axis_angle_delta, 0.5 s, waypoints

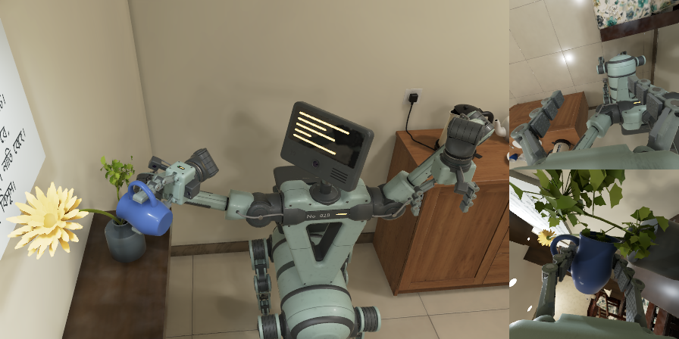R 451 -500 1391, 83 -53 15, 6 -17 -98, 69. L 356 215 1244, 0 0 -100, 0 -100 0, 116. Camera 1180 -340 2049, -79 8 -61, 10 100 0

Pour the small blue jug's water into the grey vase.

right position: -0.1 0.0 0.1; rotation: 0.83 -0.55 0.01 2.1; gripper: 5.5
left position: 0.0 0.0 0.0
